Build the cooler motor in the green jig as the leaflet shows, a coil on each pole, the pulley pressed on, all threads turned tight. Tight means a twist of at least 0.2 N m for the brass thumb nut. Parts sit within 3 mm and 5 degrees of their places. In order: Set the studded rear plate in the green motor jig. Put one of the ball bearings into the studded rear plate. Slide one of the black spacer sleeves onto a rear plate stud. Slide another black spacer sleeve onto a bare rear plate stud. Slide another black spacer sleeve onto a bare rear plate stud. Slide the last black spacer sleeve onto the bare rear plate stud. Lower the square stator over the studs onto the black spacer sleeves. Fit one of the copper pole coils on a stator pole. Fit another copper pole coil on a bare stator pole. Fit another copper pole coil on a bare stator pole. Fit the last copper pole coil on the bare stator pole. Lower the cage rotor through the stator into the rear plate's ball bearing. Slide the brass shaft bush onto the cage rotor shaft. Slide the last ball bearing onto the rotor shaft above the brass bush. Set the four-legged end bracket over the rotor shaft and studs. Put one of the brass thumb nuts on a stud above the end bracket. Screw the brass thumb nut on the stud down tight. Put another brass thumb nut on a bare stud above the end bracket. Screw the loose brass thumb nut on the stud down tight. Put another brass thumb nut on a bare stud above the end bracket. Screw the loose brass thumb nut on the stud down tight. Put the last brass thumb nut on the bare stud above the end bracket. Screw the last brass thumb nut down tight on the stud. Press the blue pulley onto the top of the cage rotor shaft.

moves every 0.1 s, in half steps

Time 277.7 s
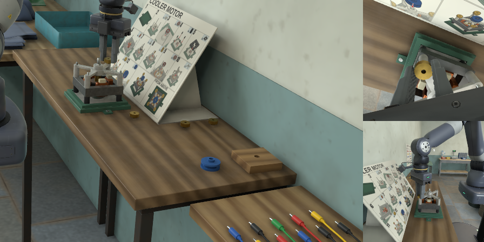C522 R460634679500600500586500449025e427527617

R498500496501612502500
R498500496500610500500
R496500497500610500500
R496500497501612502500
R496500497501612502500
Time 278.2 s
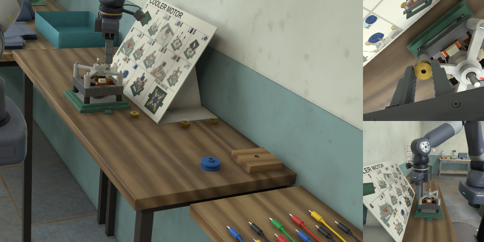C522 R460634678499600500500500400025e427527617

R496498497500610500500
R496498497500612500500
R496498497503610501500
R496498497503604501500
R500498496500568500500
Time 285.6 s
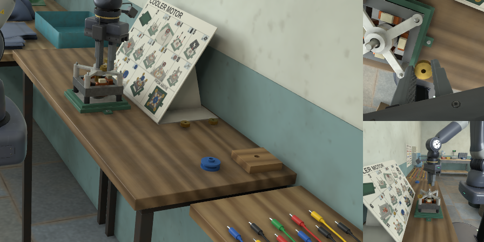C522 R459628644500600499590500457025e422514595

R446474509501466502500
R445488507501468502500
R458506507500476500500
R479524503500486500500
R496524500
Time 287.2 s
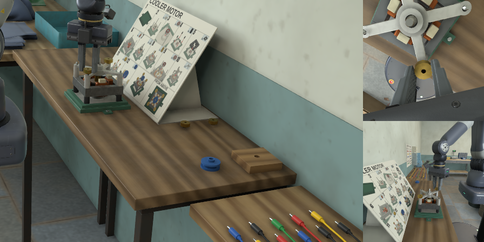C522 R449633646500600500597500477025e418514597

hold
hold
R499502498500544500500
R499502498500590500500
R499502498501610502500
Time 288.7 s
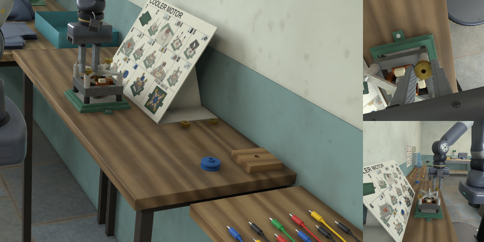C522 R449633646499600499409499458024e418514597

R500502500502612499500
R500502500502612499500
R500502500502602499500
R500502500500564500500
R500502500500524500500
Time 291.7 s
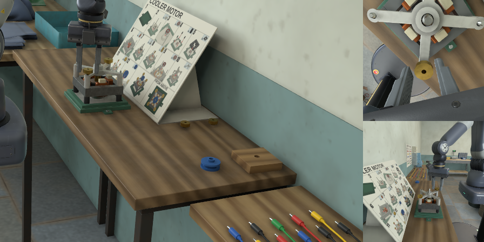C522 R449633647499600500599501516035e418514597

R501498497502388499500
R500498496499392498500
R499498498499390498500
R500500500500388500500
R499500498500390500500
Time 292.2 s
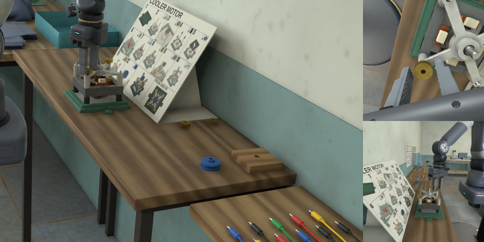C522 R449633646499600500537500593035e418514597

R501500497500390500500
R499498498500388500500
R499498498500390500500
R499498498500390500500
R501500497500414500500
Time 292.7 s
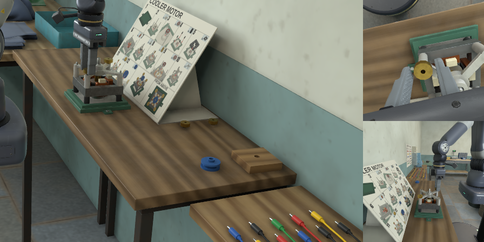C522 R449633646499600499440500580035e418514597

R501500497502458499500
hold
R500498500500500500500
hold
hold
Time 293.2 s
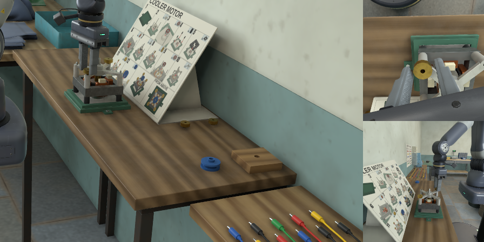C522 R449633647500600500432500573035e418514597

hold
R501500497500500500465
hold
hold
R499498498
R499498498500508500500
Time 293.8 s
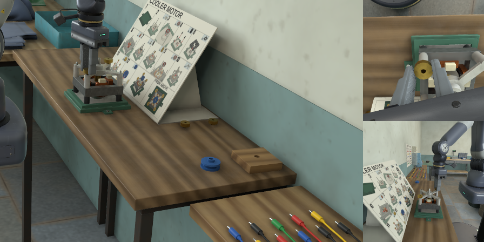C522 R449633646500600500432500573026e418514597

R498498496500546500500
R498498496501586502500
R498498496501608502500
R498498496500612500500
R498498496500610500500
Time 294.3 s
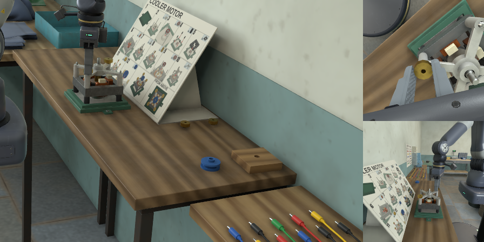C522 R449633646500600500501500600026e418514597

R498498496500610500500
R498498496500610500500
R498498496500610500500
R499498498500612500500
R499498498500612500500
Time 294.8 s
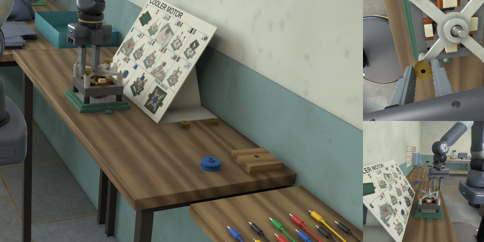C522 R449633646499600499587501550026e418514597

R499498498502610499500
R499498498502610499500
R499498498500610500500
R499498498500614500500
R499498498500612500500
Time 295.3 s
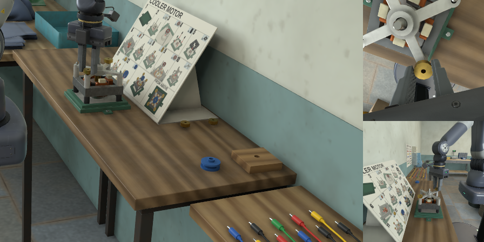C522 R449633646499600500587500450026e418514597

R499498498500610500500
R499498498502610499500
R501498497500612500500
R501498497500610500500
R501498497500608500500
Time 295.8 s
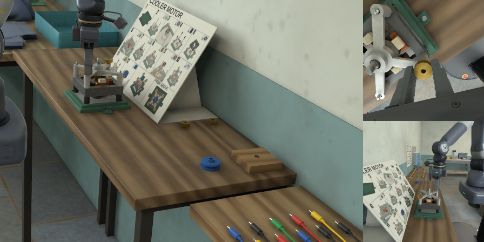C522 R449633646499600500502500400026e418514597

R501498497500612500500
R501498497500610500500
R501498497500610500500
R500498496500612500500
R500498496500610500500
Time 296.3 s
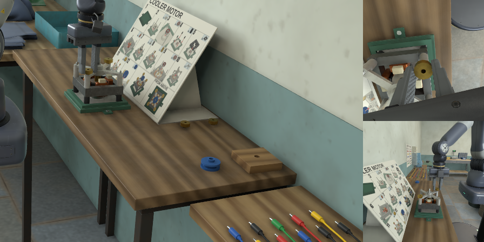C522 R449633646499600500414499448026e418514597

R500498496500610500500
R500498496500610500500
R500498496500604500500
R500498496500566500500
R498498496500524500500
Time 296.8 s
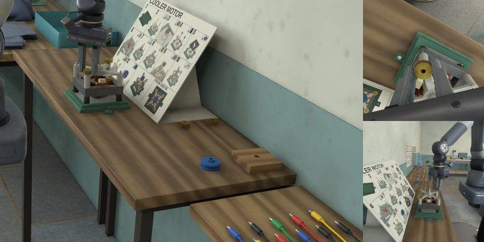C522 R449634646499600500406499535026e418514597

hold
hold
R500498496500500500510
R500498496500498500509
R499498498500498500500
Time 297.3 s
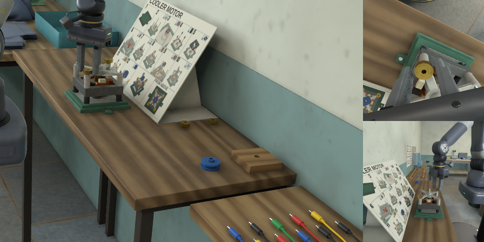C522 R449633646499600500407499536035e418514597

hold
R499500498500492500500
R501500497500454500500
R499500498500412500500
R499498498500394500500
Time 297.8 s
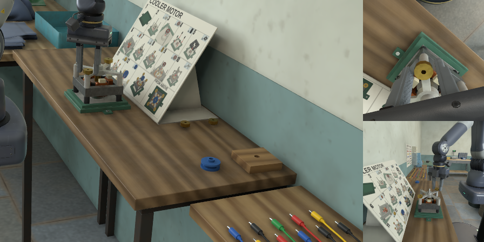C522 R449634646499600500400499503035e418514597

R499498498500390500500
R501498497500390500500
R501500497500388500500
R501500497500390500500
R499498498500390500500
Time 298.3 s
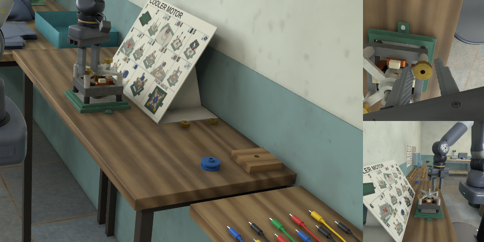C522 R449634646500600499447499415035e418514597

R500498500500390500500
R500498500500388500500
R501500497500388500500
R501500497500390500500
R499498498500390500500
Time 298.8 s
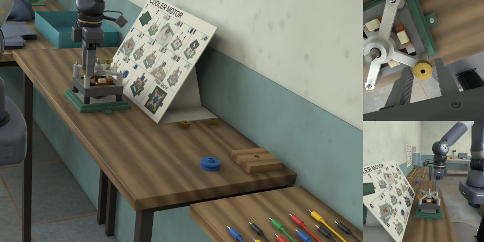C522 R449634646500600500547500412035e418514597

R499498498500390500500
R499500498500390500500
R501500497500390500500
R501498497500390500500
R499498498500390500500
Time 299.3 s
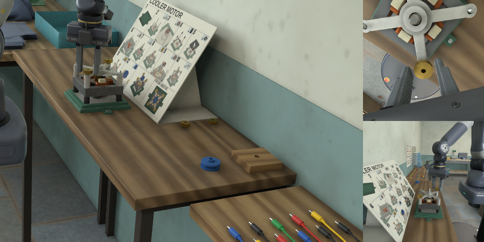C522 R449633646499600500600501495035e418514597

R499498498500390500500
R499500498500388500500
R502500499500388500500
R502498499500388500500
R499498498500388500500
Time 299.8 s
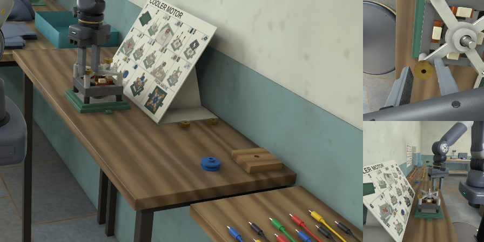C522 R449634646499600500563501577035e419514597

R499500498502390499500
R499500498502388499500
R501498497500390500500
R501498497499390498500
R501500497500396500500
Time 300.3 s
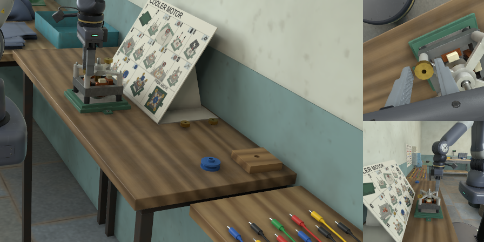C522 R449633646499600500456500590035e418514597

R499500498500434500500
R500498500500476500500
R499498498
hold
R501500497502500499465
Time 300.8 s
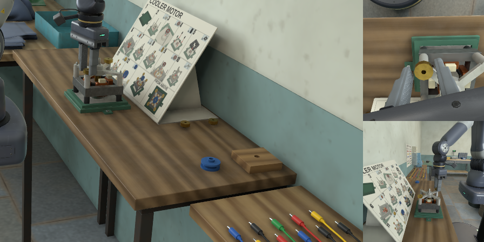C522 R449633646499600499432500573035e418514597

hold
R499498498500500500500
hold
R499498498500508500500
R499498498500546500500
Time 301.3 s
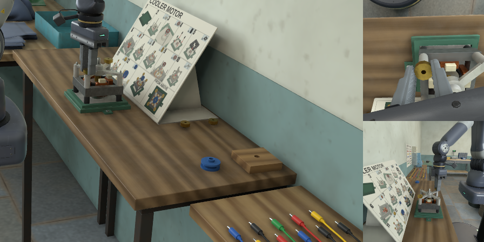C522 R449634646500600500434500575024e418514597

R499498498500588500500
R499498498501608502500
R501498497501612502500
R501498497500612500500
R501498497500610500500
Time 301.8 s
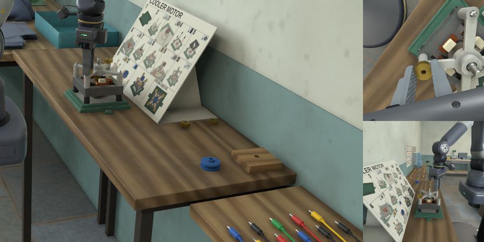C522 R449634646499600500521500598024e418514597

R501498497500610500500
R500498496500610500500
R500498496500612500500
R500498496500610500500
R500498496500612500500
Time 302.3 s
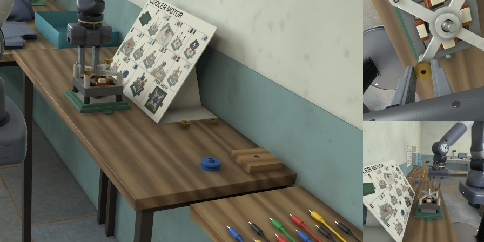C522 R449634646500600500595501531024e418514597

R500498496500612500500
R498498496500612500500
R498498496501612502500
R498498496501610502500
R498498496500610500500
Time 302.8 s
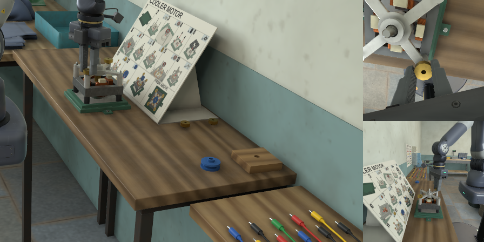C522 R450634646500600500575500434024e419514597

R498498496500612500500
R498498496501610502500
R498498496501612502500
R498498496500612500500
R496498497500610500500
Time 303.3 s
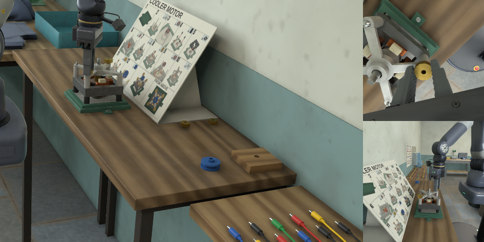C522 R450634646499600500481499402024e419514597

R496498497500612500500
R496498497500612500500
R496498497500612500500
R497498499500612500500
R497498499502610499500
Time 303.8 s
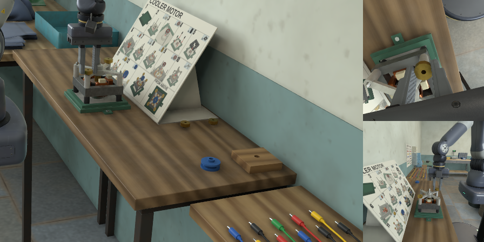C522 R449634646499600499405499467024e419514597

R499498498502610499500
R499498498500604500500
R499498498500564500500
hold
hold
